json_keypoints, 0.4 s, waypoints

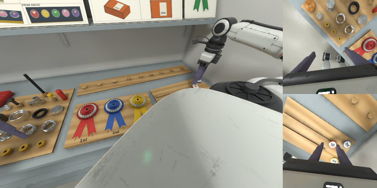R 141 -620 72, 0 1 -100, -12 -99 -1, 54. L 441 139 132, 0 0 -100, 30 -95 0, 128. Base. Head -52 46. Camera 120 -63 414, 43 -55 -72, -78 -62 0
{"right": {"points": [141.6, -620.5, 191.8, 145.6, -582.8, 72.1, 137.1, -656.2, 71.5]}, "left": {"points": [441.4, 139.3, 252.4, 463.5, 68.2, 132.7, 418.7, 209.3, 132.1]}, "base": [0.0, 0.0, 0.000], "head": [-0.902, 0.801]}

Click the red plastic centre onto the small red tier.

{"right": {"points": [132.6, -633.9, 159.8, 137.2, -597.5, 39.7, 127.8, -670.8, 39.9]}, "left": {"points": [441.2, 138.4, 252.4, 463.0, 68.0, 132.2, 419.2, 209.4, 132.6]}, "base": [-0.1, 0.0, 0.000], "head": [-0.901, 0.800]}
